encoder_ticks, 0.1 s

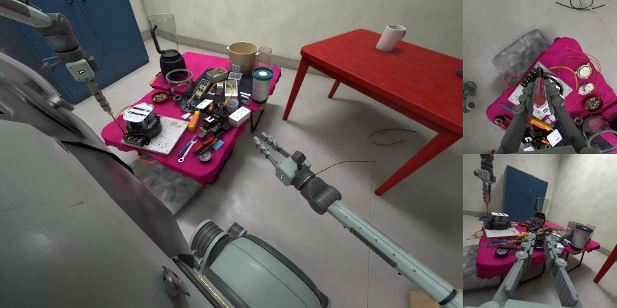R joints 42 20 -85 88 -144 -13 -171, 498 224 176, 29 96 0, 96 -29 0, 20. L joints 15 111 -61 72 129 -58 120, 266 761 202, 1 0 -100, 29 96 0, 20. Torso joints 21. Camera 127 48 605, 48 39 -78, 63 -78 0
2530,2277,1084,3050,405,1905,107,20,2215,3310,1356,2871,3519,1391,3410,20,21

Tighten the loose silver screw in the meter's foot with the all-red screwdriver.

2530,2277,1084,3051,405,1906,107,20,2155,3323,1374,2871,3565,1413,3622,0,21
